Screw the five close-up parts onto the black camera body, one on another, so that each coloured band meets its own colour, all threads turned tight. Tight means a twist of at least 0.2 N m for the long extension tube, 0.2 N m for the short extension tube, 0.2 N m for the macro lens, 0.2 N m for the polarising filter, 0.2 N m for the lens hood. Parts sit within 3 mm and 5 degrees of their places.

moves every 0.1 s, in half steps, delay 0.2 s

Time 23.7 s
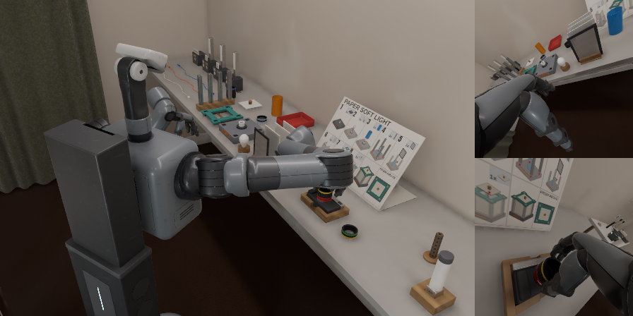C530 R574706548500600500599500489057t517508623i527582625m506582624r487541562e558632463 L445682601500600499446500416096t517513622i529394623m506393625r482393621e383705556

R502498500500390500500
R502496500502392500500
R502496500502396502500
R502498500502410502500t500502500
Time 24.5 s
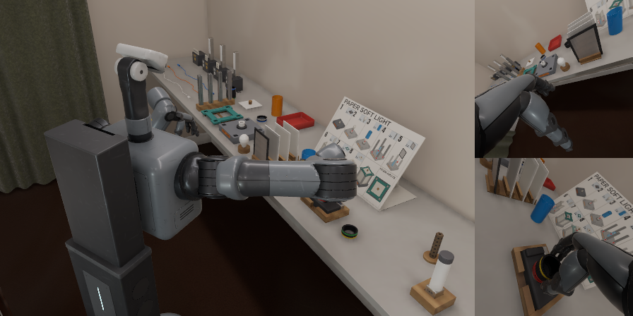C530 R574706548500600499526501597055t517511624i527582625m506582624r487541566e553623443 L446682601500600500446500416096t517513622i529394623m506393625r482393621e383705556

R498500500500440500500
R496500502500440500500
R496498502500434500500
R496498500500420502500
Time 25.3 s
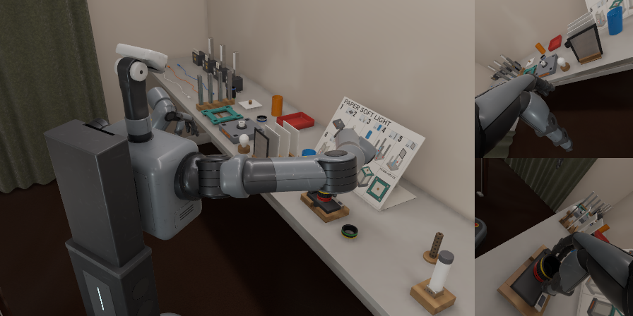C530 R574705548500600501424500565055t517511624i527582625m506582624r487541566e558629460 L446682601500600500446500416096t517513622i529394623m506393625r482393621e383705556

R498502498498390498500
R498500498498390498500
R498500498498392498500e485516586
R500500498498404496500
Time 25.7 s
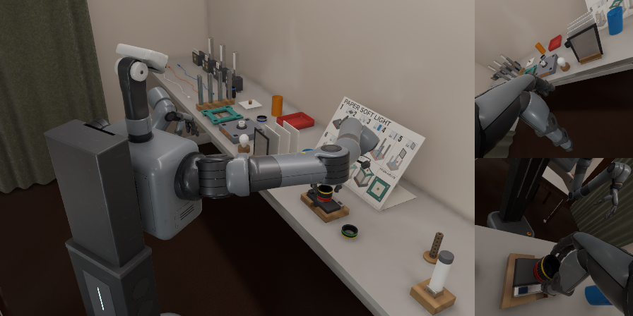C530 R574705548499600501400500498055t517511624i527582625m506582624r487541566e558635476 L446682601500600500446500416096t517513622i529394623m506393625r482393621e383705556

R500500498498422496500
R500500498496454498500
hold
hold
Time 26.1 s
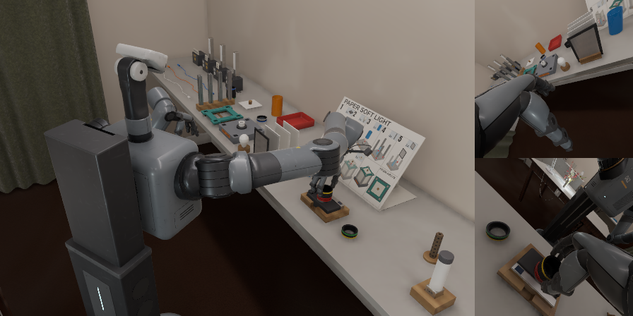C530 R574705548499600500423500436055t517511624i527582625m506582624r487541566e554638490 L445682601500600500446500416096t517513622i529394623m506393625r482393621e383705556

hold
R500500500t500504500i500497500m500497500
Rt500505500i500495500m500495500
Rt500505500
Rt500504500i500495500m500495500
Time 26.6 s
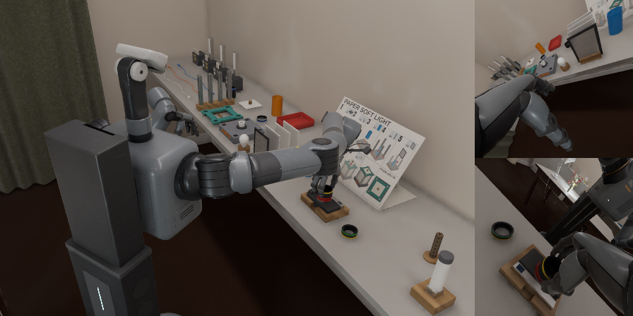C530 R574705548500600500423500436053t517512624i527581625m506581624r487541566e554638490 L445682601500600500446500416096t517513622i529394623m506393625r482393621e383705556

Rt500504500i500500501m500501500
Rt500503500i500498500m500498500
Rt501508499i500496499m500496499r500500498
Rt501512498i499493498m500493498r500500497
R500500500500508500500i500493499
R500500500500536500500t501513498i499492499m500492498r500500497
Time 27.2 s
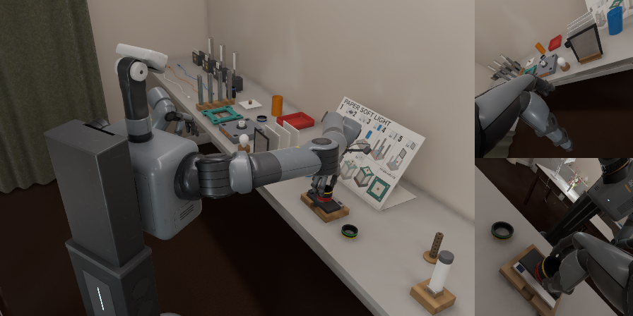C530 R574705548500600500423500436046t517516624i526578625m506578625r487541565e554638490 L446682601500600500446500416096t517513622i529394623m506393625r482393621e383705556

R500500500502566500500m500493499r500500497e511492468
R502500500502590500500
R502500500500604500500r500500497
R502500500500610502500e513478410
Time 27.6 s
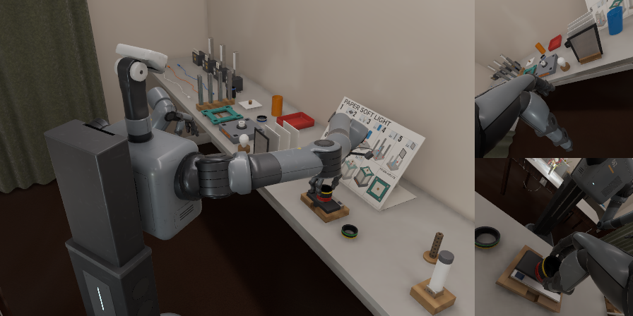C530 R574705548500600500403500475045t517517623i526578624m506578624r487541561e556636483 L445682601500600500446500416096t517513622i529394623m506393625r482393621e383705556

R504500500502612502500
R504500500500612500500r500501498
R504500500500610500500
R506502500502604500500
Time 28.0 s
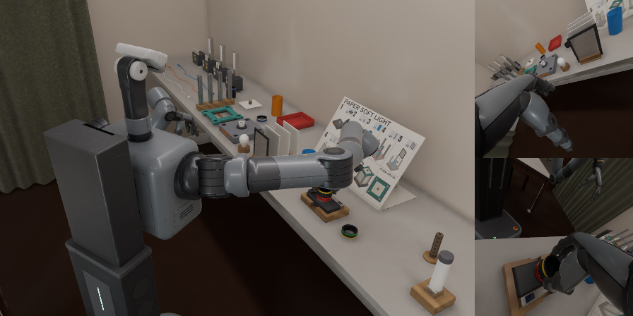C530 R574705548500600499411501546045t517517623i526578624m506578624r487541559e558633469 L445682601500600500446500416096t517513622i529394623m506393625r482393621e383705556

R508504500500598500500r500501499e482460435
R506504498500584500500
R508504498502570498500
R508504500502562498500
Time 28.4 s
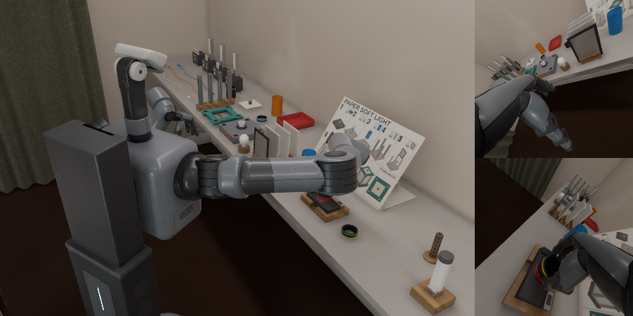C530 R573705548500600499468501595044t518517623i526578624m506577624r487542557e556625451 L445682601500600500446500416096t517513622i529394623m506393625r482393621e383705556

R506504500500560498500
R506504498500558498500
R506504498502560498500
R506504500502560498500
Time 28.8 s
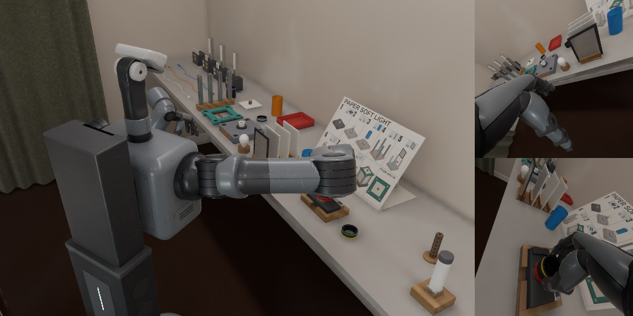C530 R573705548500600499519501598044t518517623i526578624m506576624r486542557e553622443 L445682601500600500446500416096t517513622i529394623m506393625r482393621e383705556

R506504500500568500500
R506504500500586500500t499513498
R504504500500602498500
R504504500500608496500
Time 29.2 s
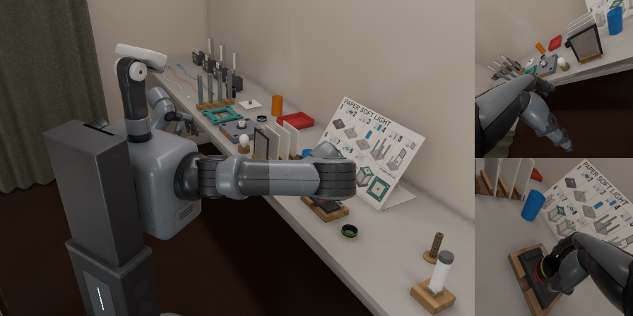C530 R573705548498600499567502574044t517515623i526577624m506575624r486542557e554625445 L445682601500600500446500416096t517513622i529394623m506393625r482393621e383705556

R504502500500610498500i500495499m500497499
R504502502500610498500e515528591
R502502502498610498500 Le500500500
R502500502498610500500
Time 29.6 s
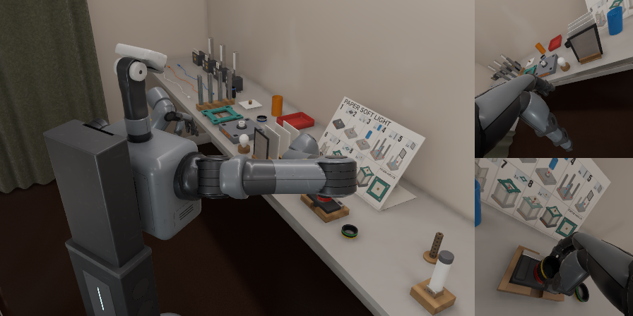C530 R573705548499600501600501502044t514514623i526575624m506575624r486542557e558631460 L445682601500600500446500416096t517513622i529394623m506393625r482393621e384705557

R502500502498606500500t504515498i500496500
R500500502498596498500
R500500502498572498500t505516499e492514552
R500500502498536500500
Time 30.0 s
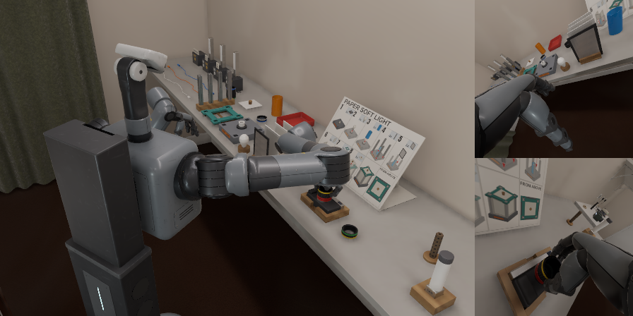C530 R573705548499600501577501436044t514515623i526576624m506576624r486542557e558635474 L445682601500600500446500416096t517513622i529394623m506393625r482393621e383705556

Rt505514498i500494499m500495499
R502500500500502500500
hold
hold
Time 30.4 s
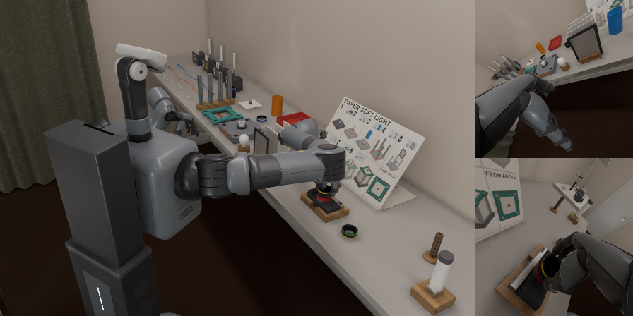C530 R573705548500600500559500420044t516517623i526578624m506577624r486542557e557637481 L445682601500600500446500416096t517513622i529394623m506393625r482393621e383705556

R504500502500504500500t502508500i500496500m500496500e498492508
R504500502500508500500t500501500i500499500m500499500e498488508
Rt500499500i500501500m500501500e498486508
R502500502500492500500t501499500i500502500m500502500
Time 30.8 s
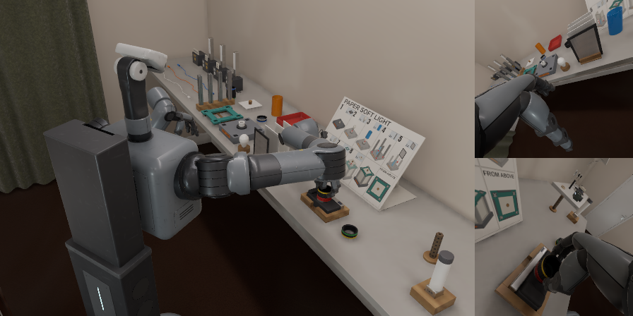C530 R573705548500600500557501418045t515516623i526578624m506577625r486542557e557635482 L445682601500600500446500416096t517513622i529394623m506393625r482393621e383705556

R504500502500460500500t501498500i500502500m500502500
R504500498498430500500t501498500i500503500m500502500
R502500496500410498500t500497500i500503500m500503500e506476440
R502500498500398498500i500502500
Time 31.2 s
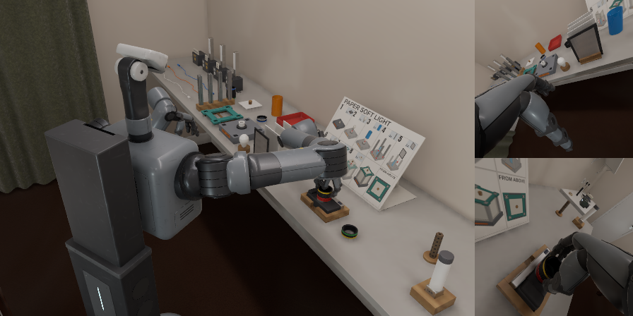C530 R574706549499600500572501431050t516514623i527580624m506579625r486542557e557634480 L446683601500600499446500416096t517513622i529394623m506393625r482393621e383705556

R502500498500394500500t500498500
R504502498500392500500
R504502498500390500500
R504500498500392500500t499502500
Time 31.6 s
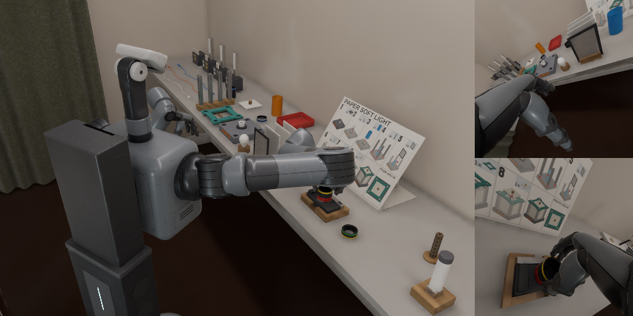C530 R574705549500600500600500502056t516510623i527582624m506582625r486542557e558629464 L445682601500600499446500416096t517513622i529394623m506393625r482393621e383705556

R502500498502394500500
R502500498502396502500
R504498500500412502500
R504498500502430500500t501500500r500499504
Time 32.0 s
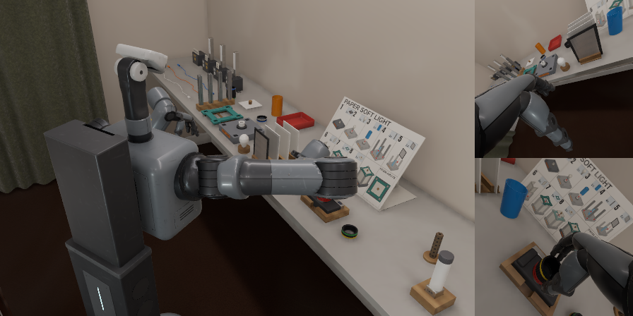C530 R573706548500600499567501574055t515510623i527582624m506582625r486542557e554625446 L445682601500600500446500416096t517513622i529394623m506393625r482393621e383705556

R502500500502440502500t501500500r500498506
R502498500500442500500r500498507
R500498502500442500500r500499505
R498498500500442500500r500500504
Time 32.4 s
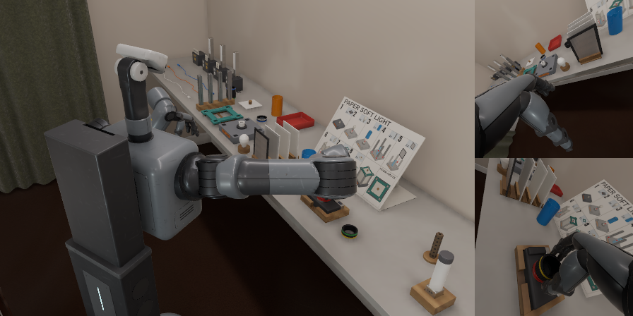C530 R574706548500600500520500598055t516511623i527582624m506582625r487541561e553622443 L446682601500600500446500416096t517513622i529394623m506393625r482393621e383705556

R496498500500442500500e509498530
R496500500498436500500
R496498502500422500500
R496500502500410502500
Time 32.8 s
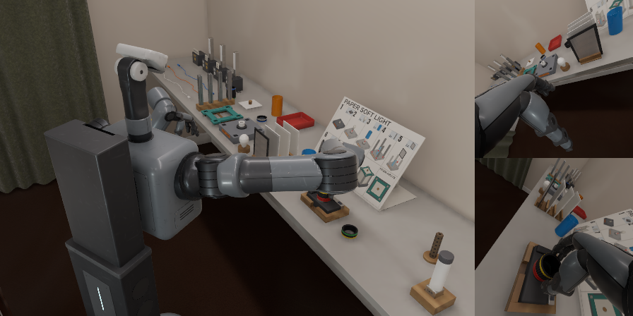C530 R574705548501600500469501595055t516511623i527582624m506582625r487540566e555622450 L445682601500600500446500416096t517513622i529394623m506393625r482393621e383705556

R498498502500400500500e515534579
R498500500500394500500
R498500500498392500500e503532600
R498502498498390498500
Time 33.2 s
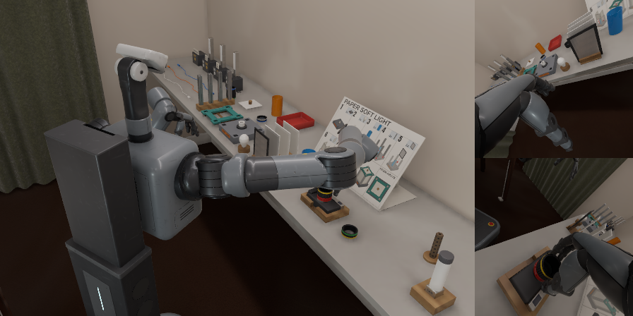C530 R574705548500600501414500550055t516511623i527582624m506582625r487540566e558630465 L446682601500600500446500416096t517513622i529394623m506393625r482393621e383705556

R500500498498390498500e487522596
R500502496498392498500
R500500498498402498500
R500500498496418496500e486504546
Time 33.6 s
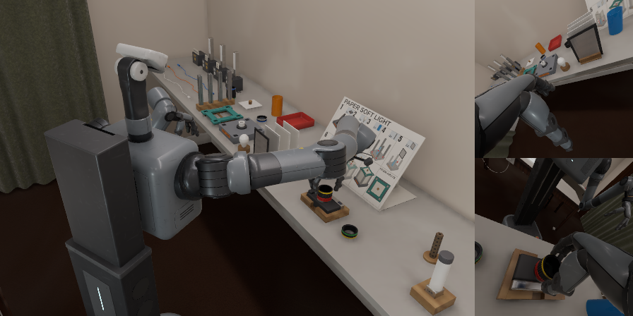C530 R574705548499600501405500470055t516511623i527582624m506582625r487540566e556635485 L446682601500600500446500416096t517513622i529394623m506393625r482393621e383705556

R500500498498450496500
R502500498498484498500
hold
hold
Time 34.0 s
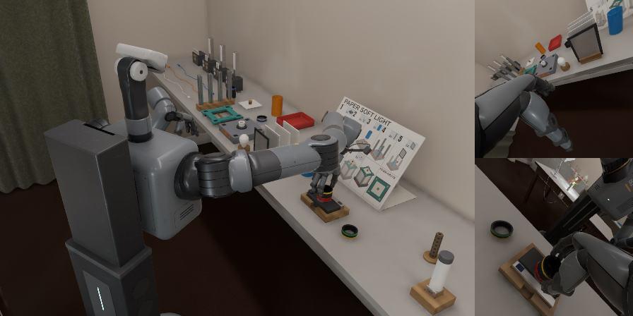C530 R574705548500600500423500436055t516511623i527582624m506582625r487540566e554635491 L445682601500600500446500416096t517513622i529394623m506393625r482393621e383705556

hold
hold
R498500500t501505500i500495500m500495500
hold
Rt500505500i500495500m500495500
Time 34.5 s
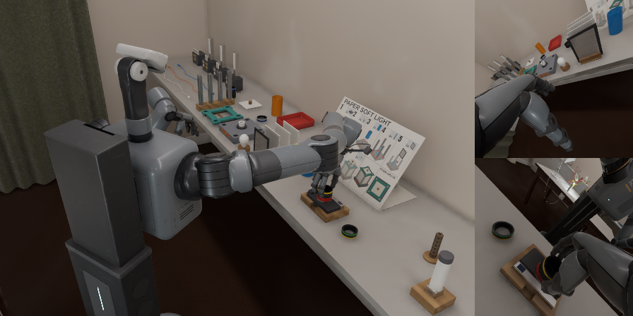C530 R574705548500600500423500436055t516511623i527582624m506582625r487540566e554635491 L445682601500600500446500416096t517513622i529394623m506393625r482393621e383705556

Rt500504500i500501500m500501500
Rt500499500i500500501m500499500
Rt500504500i500497500m500497499
Rt501509499i499493499m500493498r500500497
Rt501513499i499492499m500492499
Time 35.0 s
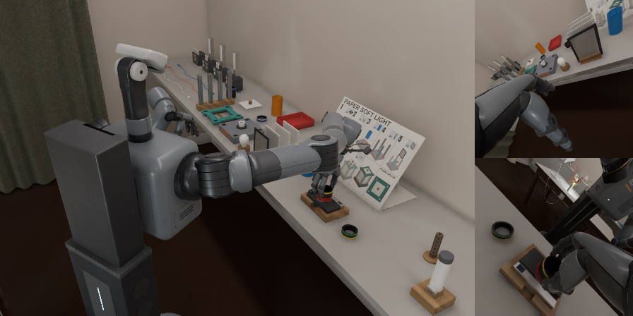C530 R574705548500600500423500436047t517516624i526579625m506579625r487540566e554635491 L445682601500600500446500416096t517513622i529394623m506393625r482393621e383705556

R502500500500516500500t501512498m500493499r500500497
R502500500500548500500t501513498m500493499r500500497
R500500502500578500500t501512498i499492499m500492498r500500497e509492460
R502500502502598500500
R502500502502608502500r500500497
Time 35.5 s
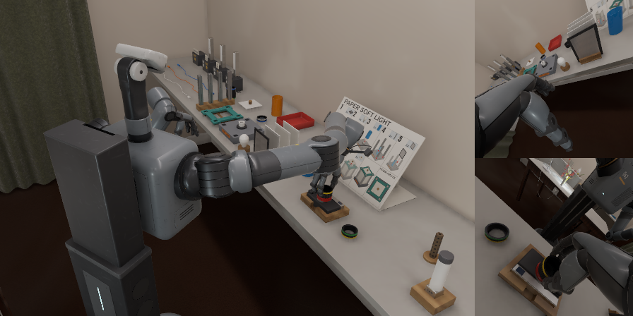C530 R574706548500600500410500456045t517517623i526579625m506578625r487541562e555635487 L445682601500600500446500416096t517513622i529394623m506393625r482393621e383705556

R502500502502610502500e513478408
R504500504500612500500
R504500504500612500500r500501498e495462402
R504502502502608500500
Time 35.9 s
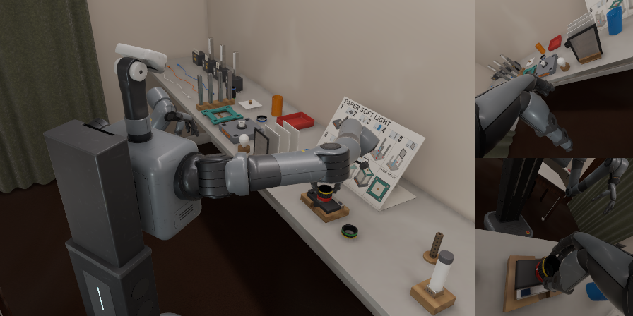C530 R574706547500600500403500524044t517518623i526579625m506578624r487541559e558632473 L445682601500600500446500416096t517513622i529394623m506393625r482393621e383705556

R506502502502604500500
R508502500502596500500t499512498m500493499r500501499e482464439
R508502500502578500500e483470455
R508504500502564500500e489486470
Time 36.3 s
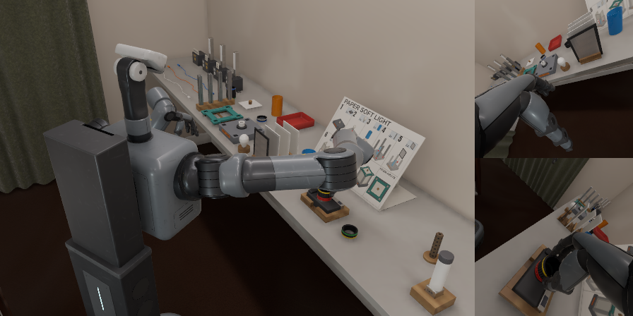C530 R574705548500600499451502587044t518517623i526578625m506577624r487542557e556624454 L445682601500600500446500416096t517513622i529394623m506393625r482393621e383705556

R506506500502558498500e491492476
R506504500502556498500
R504502500502558500500
R504502502500558500500
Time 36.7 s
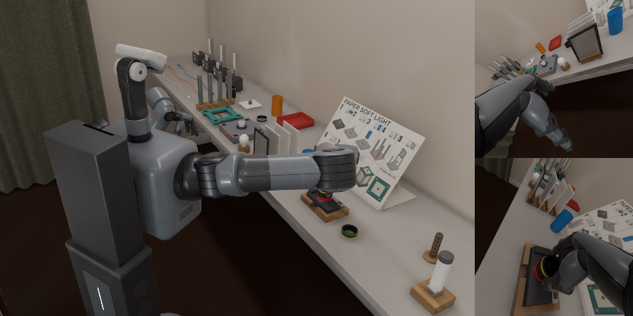C530 R574706548500600499506501600044t517517623i526578625m506576624r486542557e553620445 L445682601500600500446500416096t517513622i529394623m506393625r482393621e383705556

R504502502500558498500
R506502502502570498500i500494499m500497499
R504502502502586498500
R504502502502598500500e514508547
